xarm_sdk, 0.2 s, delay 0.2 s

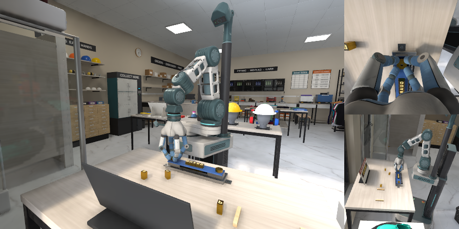R 325 175 54, 0 0 -100, -91 42 0, 23, tips 0 -21 157, 21 0 158, 0 21 158, -20 0 158. Base. Camera 765 706 324, -62 -77 -12, -78 63 1
arm.set_servo_cartesian([325.2, 175.3, 54.0, 179.9, 0.0, -115.0])
arm.set_gripper_position(121)
arm.move_thumb(0.0, -20.8, 157.0)
arm.move_index(21.2, 0.0, 157.6)
arm.move_middle(0.0, 21.0, 157.6)
arm.move_ring(-20.4, 0.0, 157.6)
base.move(0.0, 0.0, 0.0)

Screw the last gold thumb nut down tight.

arm.set_servo_cartesian([325.3, 175.3, 53.9, 180.0, 0.0, -165.2])
arm.set_gripper_position(41)
arm.move_thumb(0.0, -13.3, 153.6)
arm.move_index(5.7, 0.0, 150.1)
arm.move_middle(0.0, 7.0, 150.7)
arm.move_ring(-5.4, 0.0, 150.1)
